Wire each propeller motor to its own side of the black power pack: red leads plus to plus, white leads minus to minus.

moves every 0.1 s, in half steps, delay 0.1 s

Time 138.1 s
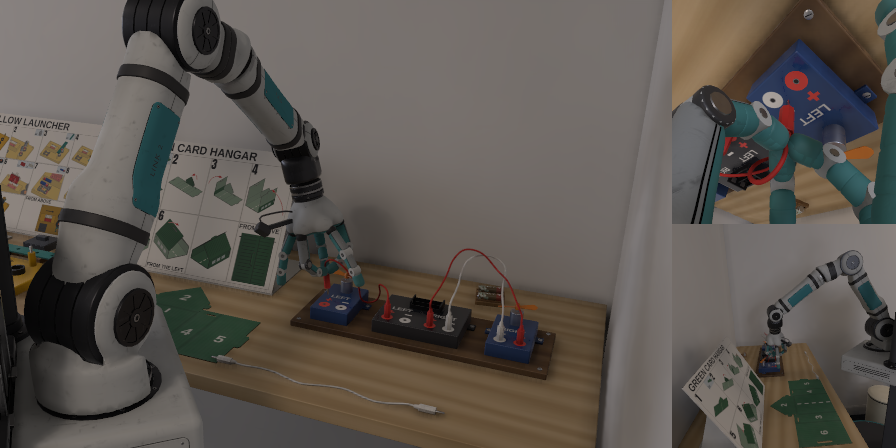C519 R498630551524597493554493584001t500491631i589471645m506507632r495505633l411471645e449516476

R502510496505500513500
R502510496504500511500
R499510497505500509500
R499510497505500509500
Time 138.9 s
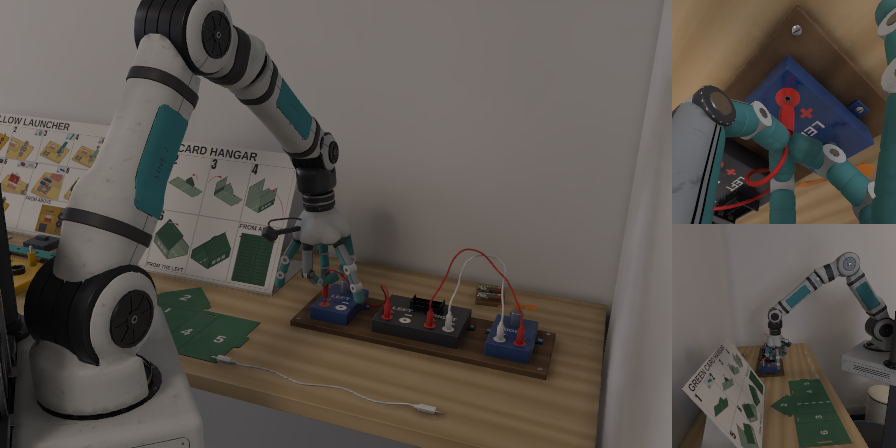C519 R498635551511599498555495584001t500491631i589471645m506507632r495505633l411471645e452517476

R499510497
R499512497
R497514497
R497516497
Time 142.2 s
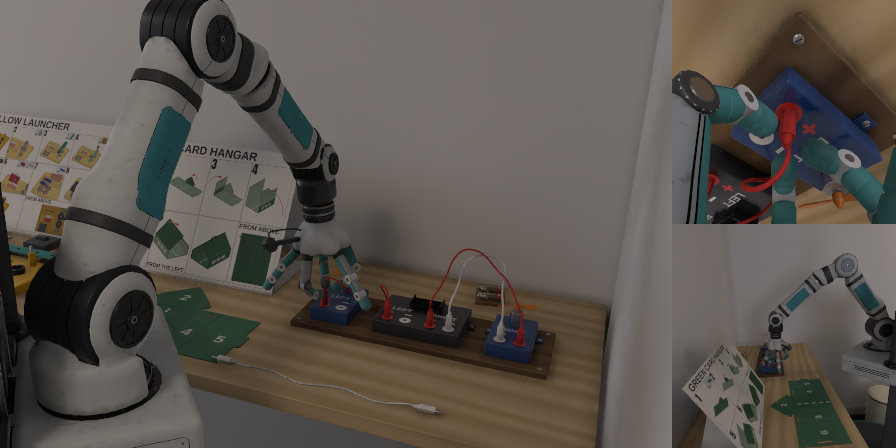C519 R498639551511599499555495584025t500479633i611464630m512517632r488516633l388464630e453518477

R498496499t500499499m501501500r499501500
R498488499501500503500t500495499m503504500r497504500
R499474497t500492500m504507501r495507500
R500452496509498500500t500490501m506509501r494509501
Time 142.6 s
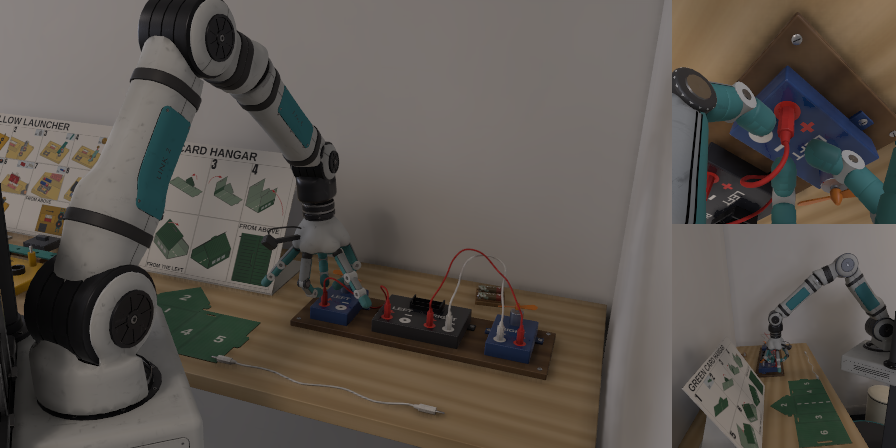C519 R498638551510600499555496584031t500476632i613463629m514519632r486519633l388463629e453518477

R498430495520498496500t500492503m506508504r494508504
R497408492534498489500t500495502
R496396489545498483500
R492394483551498479500
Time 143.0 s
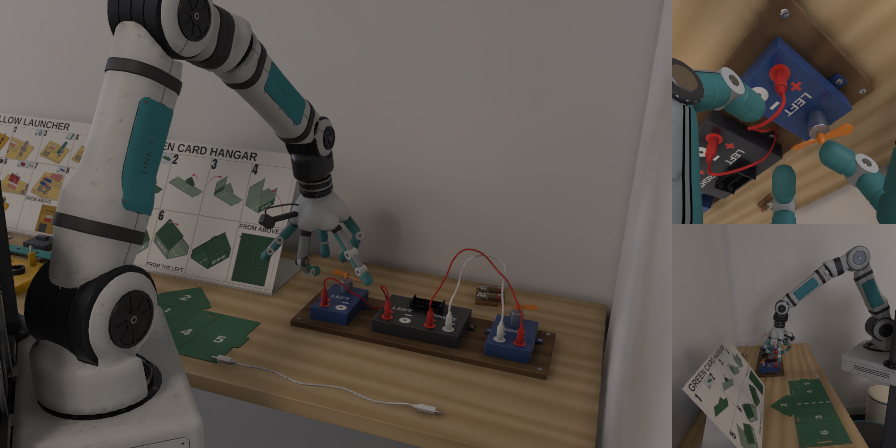C519 R498622551515597517553478582052t500467635i613463629m520528636r480527636l388463629e448511465

R486402478549498479500
R473426463536496483500
R458456448520492489500t500502499m499499498r501499498
R443496432501490498500t500506497m497496496r503496496
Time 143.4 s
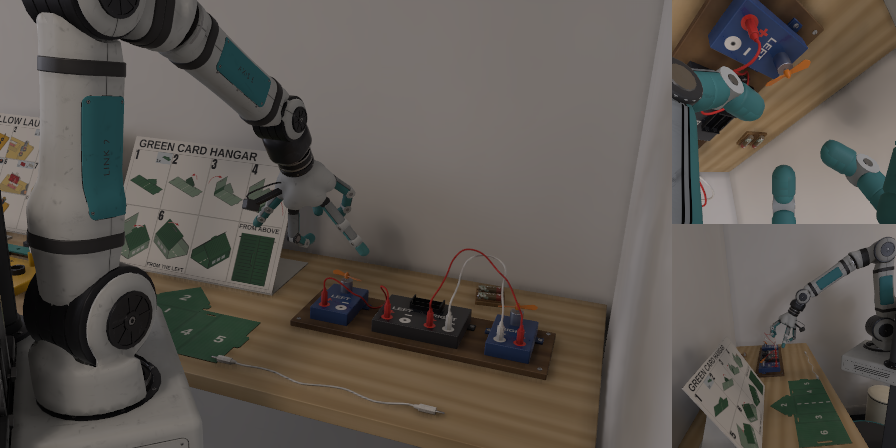C519 R494604546527585546546447572053t500466635i613463629m521528636r480528636l388463629e434504440

R434530424485490504500t500509498m495493497r505494497
R434560424474490510500t500510499m494492498r506492498
R438578428467490514500t500506500m496495499r504495499
R443590432464490517500t500503500m497496500r503495500
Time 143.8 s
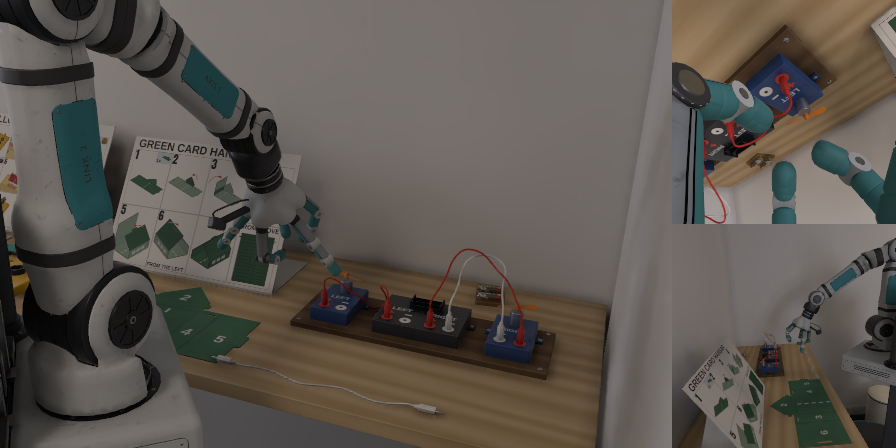C519 R480612530521590538542457580035t500476633i613463629m516521633r485521633l388463629e428504428

R444594435463492518500t500502500m499500500r500499500
R446592436463492518500t500505498i498500501m499498498r501498498l501500500
R449586439466492517500t500501500i500500499m499499500r501499500l500500499
R458574448472492514500t500501499i500500499m499498499r502498499
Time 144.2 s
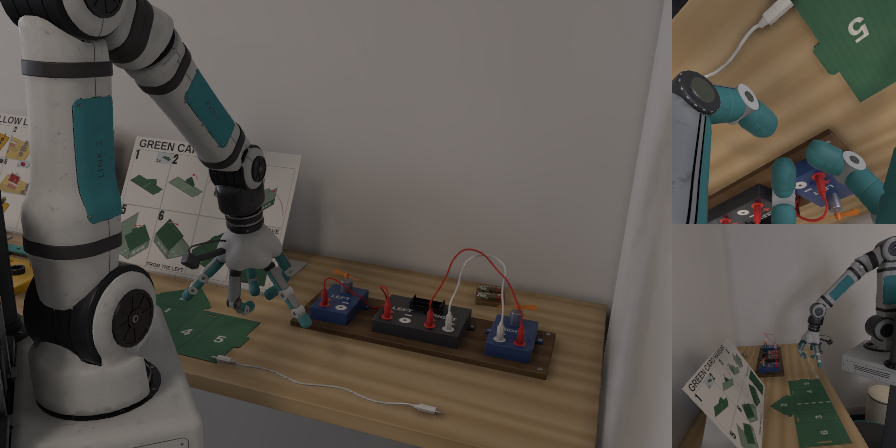C519 R468632516507599513540485591028t500480632i612464630m514519632r486518632l389464631e431503435

R465558460477494512500t500503498i498501502m497496498r503496498l500501500
R480532476t500499500i501500500m499499500r501499500l496499497
R493510490497500503500i500500501
Rt500497502i501500499l496499496
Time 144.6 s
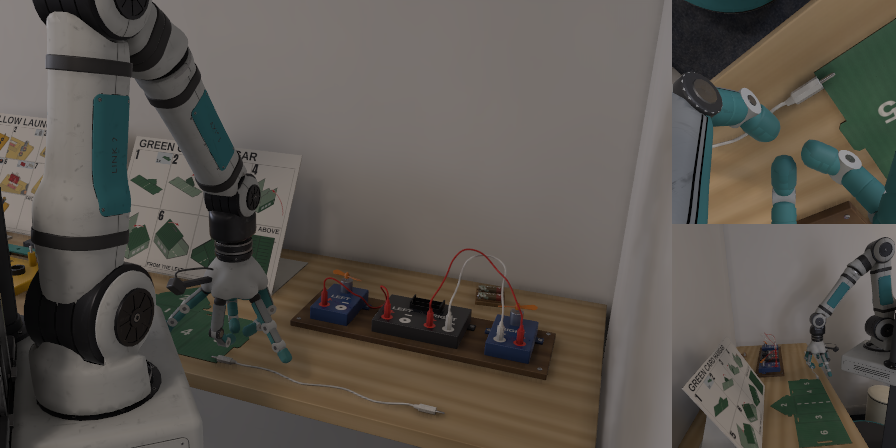C519 R461642509501600500537499593023t500481631i612464630m512516631r488516631l391465633e435504445

Rt500499501m500500501l496499496
Rl496499496
Ri504499496l496498496
R502498501i504499496
